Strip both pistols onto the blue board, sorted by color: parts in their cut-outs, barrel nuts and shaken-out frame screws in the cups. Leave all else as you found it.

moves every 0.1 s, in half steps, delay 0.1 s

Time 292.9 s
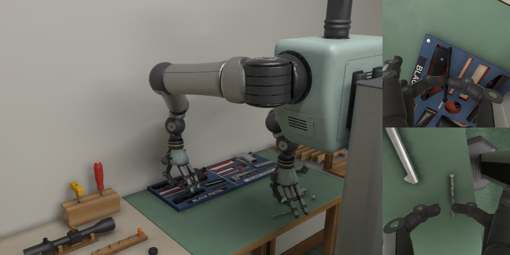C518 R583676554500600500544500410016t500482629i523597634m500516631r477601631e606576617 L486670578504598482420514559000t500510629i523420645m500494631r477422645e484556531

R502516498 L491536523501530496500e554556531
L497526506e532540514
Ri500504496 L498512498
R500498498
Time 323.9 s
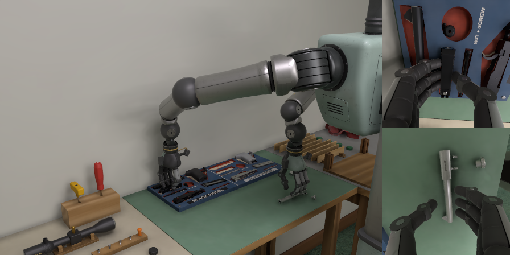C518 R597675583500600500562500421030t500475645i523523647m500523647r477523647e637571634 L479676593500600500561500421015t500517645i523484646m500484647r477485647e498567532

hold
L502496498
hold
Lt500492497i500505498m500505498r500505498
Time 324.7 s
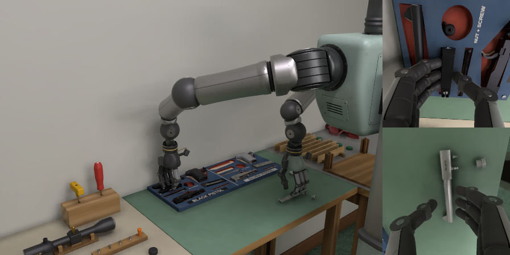C518 R597675583501600500561500421030t500475645i523523647m500523647r477523647e637571634 L479676593500600500561500421018t500519645i523483647m500484647r477484648e498567532

L502492498
L504486499t500504500i500495500m500496500r500495500
L504478501m500496500r500495499
L502468500i500497500r500496499
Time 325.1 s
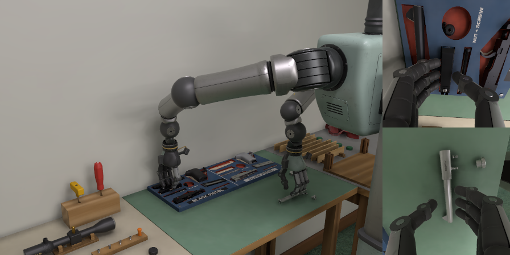C518 R597675583500600500561500421030t500475645i523523647m500523647r477523647e637571634 L479674593500600500562500421022t500520645i523480647m500481647r477481648e498567531

L502458498t500502500r500499499
L504460499
L504470499
L502482498
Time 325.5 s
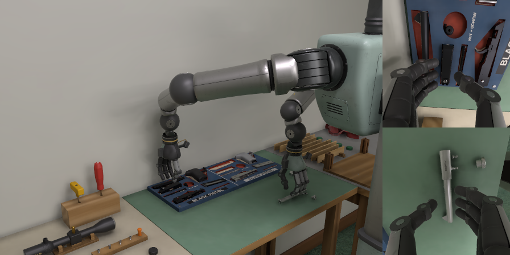C518 R597675583501600500561500421030t500475645i523523647m500523647r477523647e637571634 L479668593500600500562500421026t500523645i523478647m500479647r477479647e497563529

L502492498
hold
hold
hold
hold
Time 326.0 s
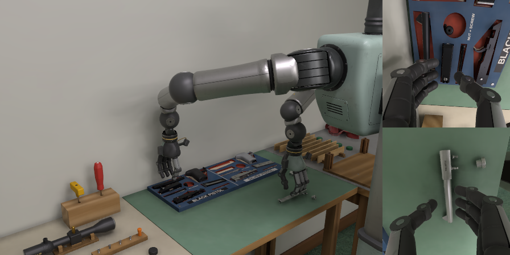C518 R597675583500600500561500421030t500475645i523523647m500523647r477523647e637571634 L479665593500600500562500421027t500523645i523478647m500478647r477479646e497563528

hold
L503498496
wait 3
Lt500493500i500494500m500494500r500494500
hold
Lt500494500i500494500r500494500
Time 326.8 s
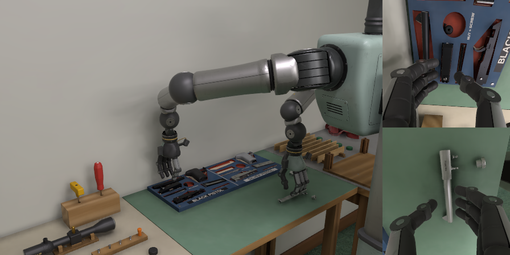C518 R597675583500600500561500421030t500475645i523523647m500523647r477523647e637571634 L479666593500600500562500421027t500522645i523478647m500478647r477478646e497563528

Li500494500m500494500r500494500
hold
hold
hold
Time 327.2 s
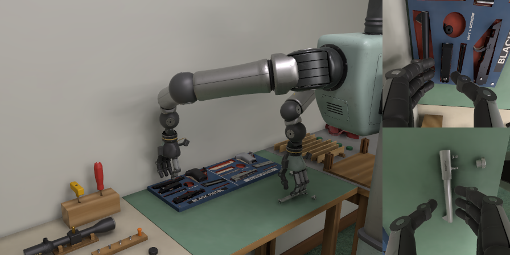C518 R597675583501600500561500421030t500475645i523523647m500523647r477523647e637571634 L479666593500600500562500421028t500517645i523470647m500471647r477471647e497563528

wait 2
R502500498
R505502495
R505506493
R505506493
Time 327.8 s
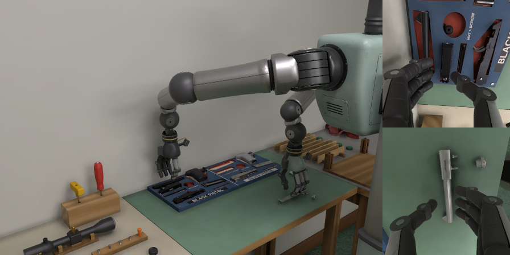C518 R597675583501600500561500421030t500475645i523523647m500523647r477523647e637572634 L479666593500600500562500421030t500516645i523469647m500469647r477469647e497563528

R503506494
R502508498
R502508498
R504508499
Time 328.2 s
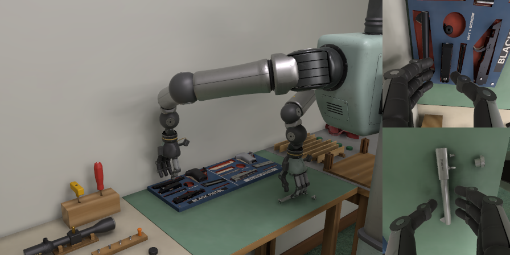C518 R597677582500600500561500421030t500475645i523523647m500523647r477523647e637573634 L479666593500600500562500421030t500516645i523469647m500469647r477469647e497563528

R504508499
R502510498
R502510498
R502510500
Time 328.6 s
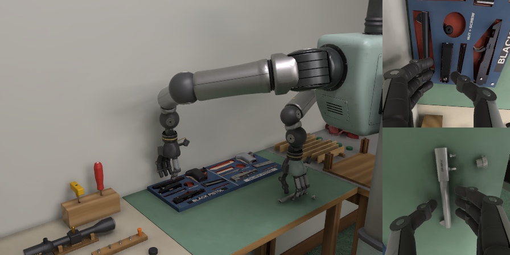C518 R597679582501600500561500421030t500475645i523523647m500523647r477523647e637574633 L479666593500600500562500421030t500516645i523469647m500469647r477469647e496563528

R502508500
R502508498
R502498498
hold
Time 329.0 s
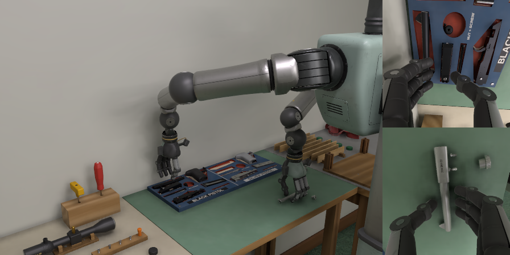C518 R597681582500600500562500421030t500475645i523523647m500523646r477523646e637575633 L479665593500600500562500421030t500516645i523469647m500469647r477469647e497563528

hold
hold
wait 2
R504500501
R504502501
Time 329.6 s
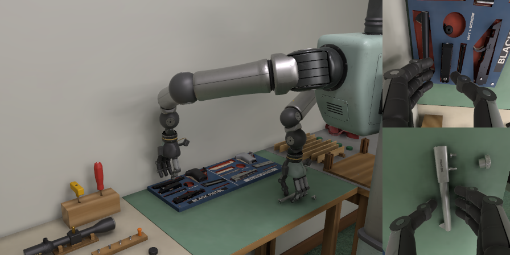C518 R597681581500600500561500421030t500475645i523523647m500523647r477523646e637575633 L479666593500600500562500421030t500516645i523469647m500469647r477469647e496563528

hold
hold
Rt500503500i500496500m500497500r500497500
Rt500504500i500495500m500495500r500496500
Ri500495500
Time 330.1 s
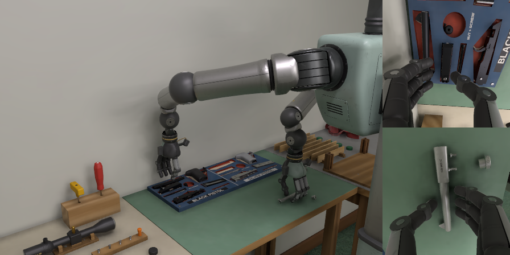C518 R597681581500600500561500421030t500475645i523522647m500523647r477523646e637575633 L479666593500600500562500421030t500516645i523469647m500469647r477469647e497563528

Rt500504500i500495500m500495500r500496500
R502502498t500504500i500495500m500495500r500496500
Rt500504500i500495500m500495500r500496500
Rt500504500i500495500m500495500r500496500
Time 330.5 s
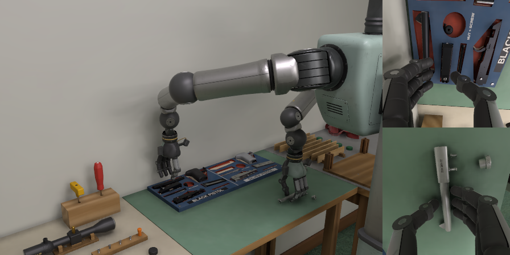C518 R597681582500600500561500421020t500479645i523516647m500517647r477518646e637575633 L479666593500600500562500421030t500516645i523469647m500469647r477469647e497563528

Rt500505500i500495500m500495500r500496500
Ri500499500m500495500r500496500
Rt500505500m500495500r500496500
Rt500499500m500498500r500496500
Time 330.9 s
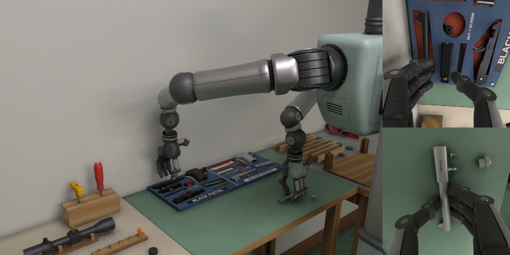C518 R597681581500600500561500421012t500482645i523513647m500512647r477514646e637575633 L479666593500600500562500421030t500516645i523469647m500469647r477469647e497563528

Rt500499500m500500499r500496500
Rr500495501
Rt500506498i500497499m500497499r500499499
Rt500517493i500491497m500491497r500494497
Rt500527487i500486494m500486495r500489494
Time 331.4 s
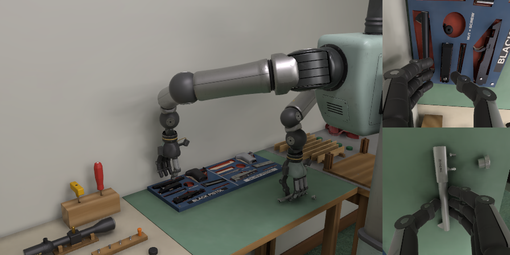C518 R597681581500600500562500421012t500481645i523513647m500512646r477510647e637575633 L479666593500600500562500421030t500516645i523469647m500469647r477469647e497563528

R504500501t500527486i500486494m500485494r500487494
R504496501
R504490501
R502484498i500486494m500484493
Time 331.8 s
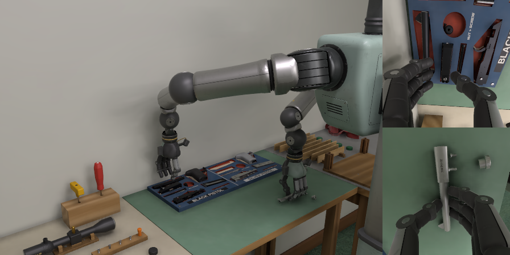C518 R597681582501600500561500421008t500485644i523511646m500511646r477510646e637575633 L479666593500600500562500421030t500516645i523469647m500469647r477469647e497563528

R502480498
R502478498
R498468498
R492450497500500502500e491464507
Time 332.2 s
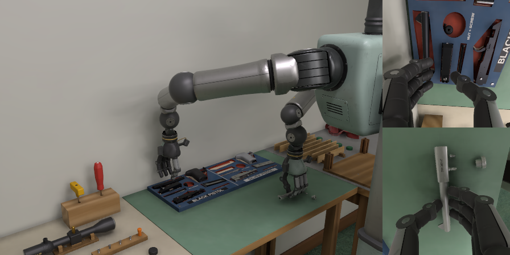C518 R597677582500600500561500421008t500485644i523511646m500511646r477510646e637573634 L479666593500600500562500421030t500516645i523469647m500469647r477469647e496563528

R476438497496514516500e509456521
R454436494487536539500e551476539
R437440492477550553500 L512496498503498496500
R428444493470554559500 L529492496504494488500
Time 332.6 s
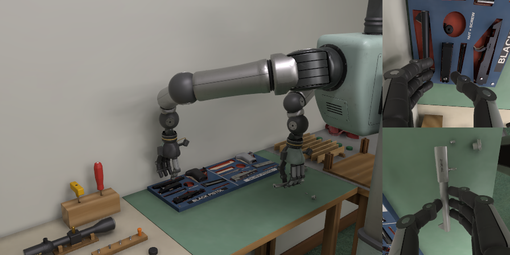C518 R591665580486599496551504414008t500485644i523511646m500511646r477510646e641567638 L479666593500600500562500421030t500516645i523469647m500469647r477469647e496563528

R430452493462552560500 L558486491507488475500
R435460491456550559500e637578514 L591480486514480457500
R446472493453546554500e632588491 L610474478515474446500
R456484496449540554500t500524488e625592472 L617472473514472437500
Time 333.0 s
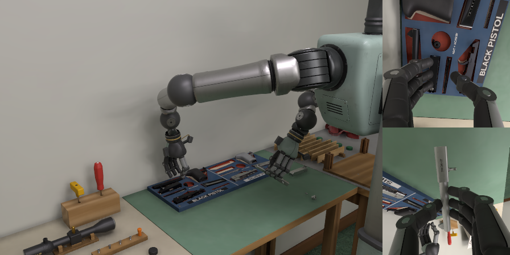C518 R574654579443581485513491401008t500485644i523511646m500511646r477510646e666578644 L491663591518598507568492427030t500516645i523469647m500469647r477469647e495563521

R467496502445534553500e607592456 L619470473513474431500
R479508509438532554500e590590441 L621470468510472423500
R491508511434526554500 L618464461505474416500
R505494511433520552500 L605442453502478411500
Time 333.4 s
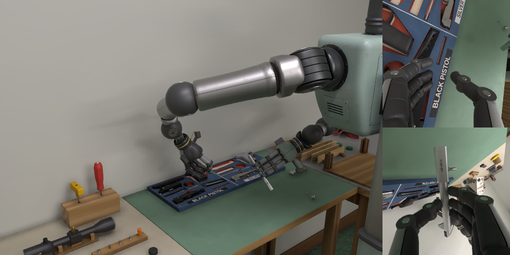C518 R565651579413545478497452412008t500485644i523511646m500510646r477510646e689597636 L517657586560577523571462441030t500516645i523469647m500469647r477469647e495566505

R513482510439512546500 L589426451501482415500
R515478508457506533500 L578428458499486427500
R512480502475502519500 L572444473497492443500
R506490501489500509500 L573474499498496469500
